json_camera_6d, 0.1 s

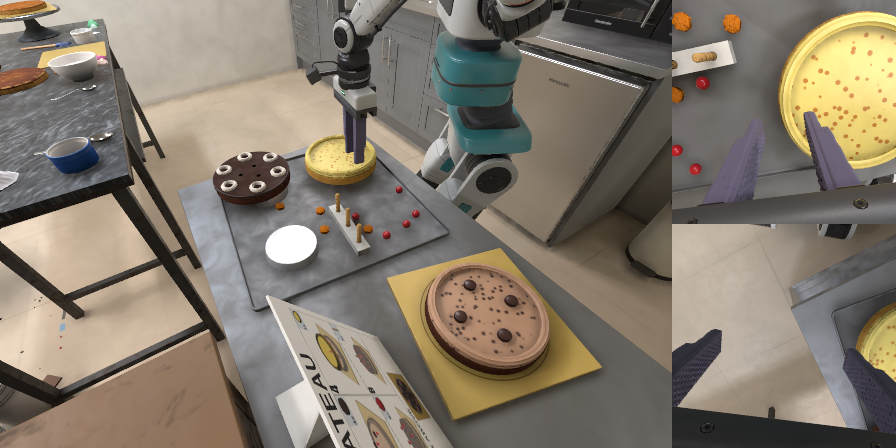R 57 -484 933, 5 70 71, -8 71 -70, 128. L 46 -174 775, 5 71 71, -36 -65 67, 42. Base. Camera 545, -5 -70 -71
{"right": {"position": [0.057, -0.484, 0.933], "rotation": [0.995, 0.027, -0.091, -0.083, 0.713, -0.696], "gripper": 0.128}, "left": {"position": [0.046, -0.174, 0.775], "rotation": [-0.932, 0.288, -0.221, -0.360, -0.648, 0.672], "gripper": 0.042}, "base": [0.000, 0.000, 0.000]}

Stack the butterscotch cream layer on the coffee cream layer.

{"right": {"position": [0.057, -0.484, 0.933], "rotation": [0.995, 0.027, -0.091, -0.083, 0.713, -0.697], "gripper": 0.128}, "left": {"position": [0.043, -0.177, 0.776], "rotation": [-0.932, 0.290, -0.220, -0.360, -0.654, 0.666], "gripper": 0.042}, "base": [0.000, 0.000, 0.000]}
